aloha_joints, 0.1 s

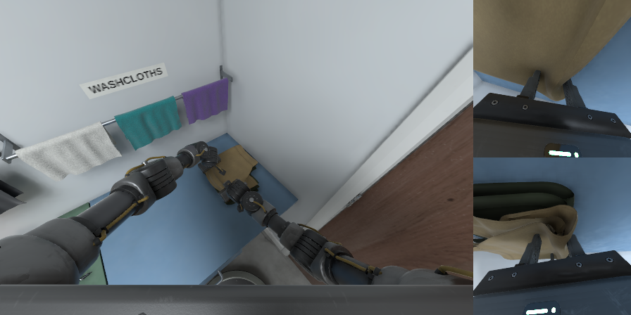R joints 21 -3 -47 69 -1 -52 10, 555 51 853, 52 27 -81, -61 78 -13, 45. L joints 55 1 -69 27 -37 -42 126, 687 152 854, 38 15 -91, -61 78 -13, 45. Torso joints 931. Base. Head 0 50. Camera 125 1 1622, 64 0 -77, 0 -100 0
[0.959, 0.009, -1.213, 0.479, -0.642, -0.733, 2.204, 0.41, 0.368, -0.052, -0.818, 1.210, -0.022, -0.912, 0.178, 0.41, 0.931, 0.000, 0.000, 0.000, 0.001, 0.881]

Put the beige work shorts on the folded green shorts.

[0.957, 0.002, -1.209, 0.460, -0.616, -0.705, 2.190, 0.32, 0.375, -0.050, -0.814, 1.204, -0.027, -0.916, 0.176, 0.32, 0.931, 0.000, 0.000, 0.000, 0.001, 0.881]
